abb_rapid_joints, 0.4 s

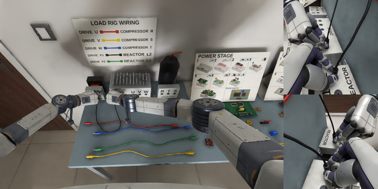R joints 55 3 -96 63 -1 -18 12, 610 163 57, 75 8 -66, -3 100 9, 0, tips 15 35 124, 16 55 125, 7 45 63, -10 43 56, -22 42 51. L joints 27 49 -49 78 -60 25 48, 607 268 58, 75 -5 -66, -2 100 -9, 0, tips 16 -37 124, 16 -58 125, 7 -45 63, -10 -43 56, -22 -42 51. Torso joints 823. Base. Head 0 52. Camera 118 0 708, 62 0 -79, 0 -100 0
T_ROB_R: MoveAbsJ [55.4,2.9,-95.5,62.5,-0.9,-17.9,11.8], vmax, fine, tool0;
T_ROB_R: g_MoveTo 0.4;
T_ROB_R: Set_thumb [14.6,34.9,123.6];
T_ROB_R: Set_index [16.2,55.5,125.1];
T_ROB_R: Set_middle [6.6,45.1,62.9];
T_ROB_R: Set_ring [-10.3,43.4,55.9];
T_ROB_R: Set_little [-22.1,42.1,51.2];
T_ROB_L: MoveAbsJ [27.1,49.2,-49.4,78.3,-59.7,25.3,47.8], vmax, fine, tool0;
T_ROB_L: g_MoveTo 0.0;
T_ROB_L: Set_thumb [15.6,-37.2,124.3];
T_ROB_L: Set_index [15.9,-57.5,125.0];
T_ROB_L: Set_middle [6.6,-45.2,63.0];
T_ROB_L: Set_ring [-9.7,-43.0,56.1];
T_ROB_L: Set_little [-21.9,-42.2,50.7];
Set_torso [823.0];
Set_base [0.0,0.0,0.0];
Set_head [0.0,52.1];

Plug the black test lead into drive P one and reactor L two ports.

T_ROB_R: MoveAbsJ [56.0,1.7,-95.9,58.3,-0.1,-15.2,11.7], vmax, fine, tool0;
T_ROB_R: g_MoveTo 0.0;
T_ROB_R: Set_thumb [17.0,61.6,112.5];
T_ROB_R: Set_index [21.1,30.5,113.1];
T_ROB_R: Set_middle [6.5,45.3,63.5];
T_ROB_R: Set_ring [-10.3,43.5,55.6];
T_ROB_R: Set_little [-21.7,42.2,51.3];
T_ROB_L: MoveAbsJ [28.8,47.3,-49.1,74.8,-59.6,26.8,46.7], vmax, fine, tool0;
T_ROB_L: Set_thumb [18.4,-64.9,111.5];
T_ROB_L: Set_index [20.9,-31.5,113.0];
T_ROB_L: Set_middle [6.6,-45.1,63.8];
T_ROB_L: Set_ring [-9.8,-43.0,55.9];
T_ROB_L: Set_little [-21.6,-42.3,50.6];
Set_base [0.0,-0.1,0.0];
Set_head [-0.1,52.1];
